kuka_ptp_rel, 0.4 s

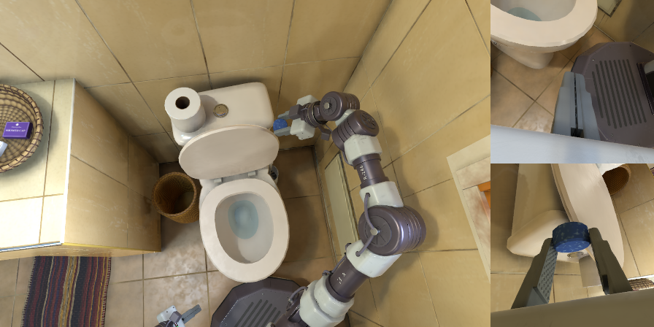R joints 1 140 -36 77 5 63 114, 453 -584 811, 55 23 -80, -40 92 -1, 42. L joints 87 46 -94 133 -41 12 -108, 322 5 522, -24 -72 -65, -95 32 0, 0. Torso joints 254. Camera 277 -231 1633, 21 -23 -95, -78 -62 -2

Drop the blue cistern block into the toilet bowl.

R: PTP_REL {A1 2.55, A2 0.86, A3 -3.92, A4 16.58, A5 0.61, A6 -8.69, A7 -10.30}
R: GRIP(33.1)
L: PTP_REL {A1 0.05, A2 -0.02, A3 0.03, A4 0.00, A5 -0.02, A6 0.03, A7 0.08}
